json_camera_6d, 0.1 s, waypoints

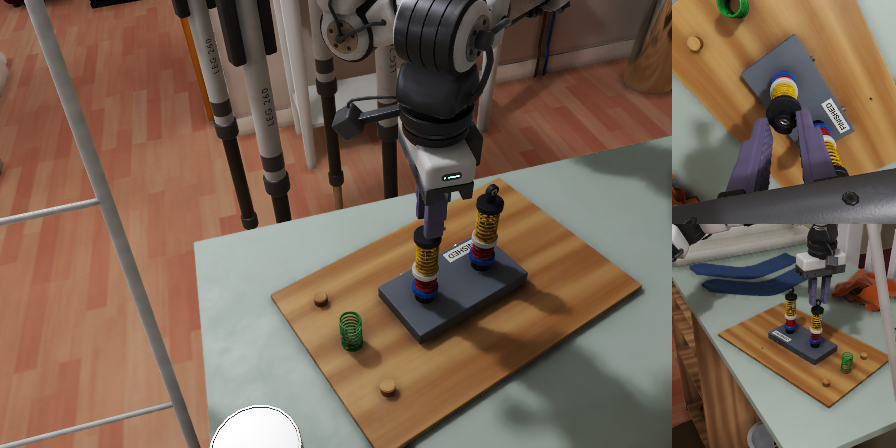R 105 -7 635, 7 70 71, -16 -69 71, 21. Base. Camera 624, -8 -70 -71
{"arm": {"position": [0.105, -0.007, 0.635], "rotation": [-0.984, 0.168, -0.065, -0.165, -0.690, 0.705], "gripper": 0.021}, "base": [0.000, 0.000, 0.000]}

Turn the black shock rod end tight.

{"arm": {"position": [0.104, -0.007, 0.636], "rotation": [-0.533, 0.625, -0.571, -0.843, -0.335, 0.420], "gripper": 0.021}, "base": [0.000, 0.000, 0.000]}
